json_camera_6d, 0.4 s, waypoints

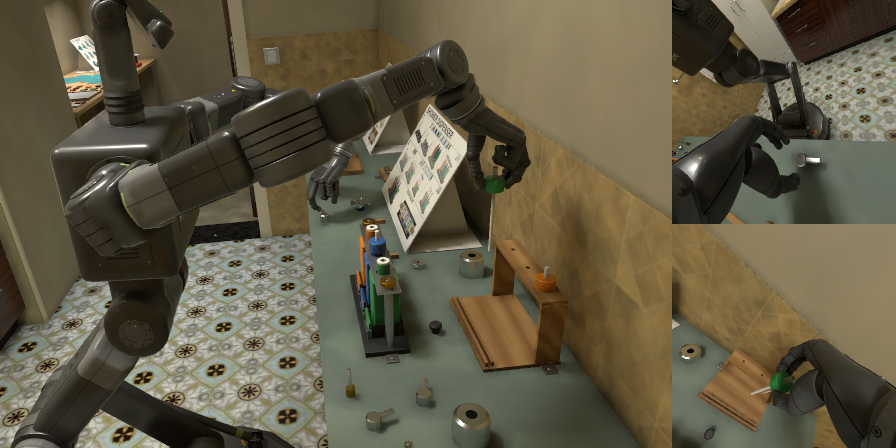R 265 -73 903, 7 90 43, 99 -13 11, 26, tips 15 27 124, 24 68 125, 6 68 125, -10 43 56, -22 42 51. L -29 -59 1495, 7 90 43, 77 -32 55, 46, tips 15 -17 124, 24 -77 126, 6 -77 125, -10 -40 66, -21 -39 60. Base. Camera 1470, -7 -90 -43
{"right": {"position": [0.265, -0.073, 0.903], "rotation": [-0.152, -0.415, 0.897, 0.986, -0.132, 0.106], "gripper": 0.026, "thumb": [0.015, 0.027, 0.124], "index": [0.024, 0.068, 0.125], "middle": [0.006, 0.068, 0.125], "ring": [-0.010, 0.043, 0.056], "little": [-0.022, 0.042, 0.051]}, "left": {"position": [-0.029, -0.059, 1.495], "rotation": [-0.634, -0.297, 0.714, 0.770, -0.321, 0.551], "gripper": 0.046, "thumb": [0.015, -0.017, 0.124], "index": [0.024, -0.077, 0.126], "middle": [0.006, -0.077, 0.125], "ring": [-0.010, -0.040, 0.066], "little": [-0.021, -0.039, 0.060]}, "base": [0.000, 0.000, 0.000]}

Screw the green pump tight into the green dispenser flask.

{"right": {"position": [0.166, -0.079, 0.904], "rotation": [-0.255, -0.406, 0.878, 0.965, -0.163, 0.205], "gripper": 0.011, "thumb": [0.016, 0.043, 0.120], "index": [0.023, 0.061, 0.124], "middle": [0.006, 0.060, 0.122], "ring": [-0.010, 0.043, 0.056], "little": [-0.022, 0.041, 0.051]}, "left": {"position": [-0.029, -0.059, 1.495], "rotation": [-0.634, -0.297, 0.714, 0.770, -0.321, 0.551], "gripper": 0.046, "thumb": [0.015, -0.016, 0.125], "index": [0.024, -0.077, 0.126], "middle": [0.006, -0.077, 0.125], "ring": [-0.010, -0.040, 0.066], "little": [-0.022, -0.039, 0.059]}, "base": [0.000, 0.000, 0.001]}
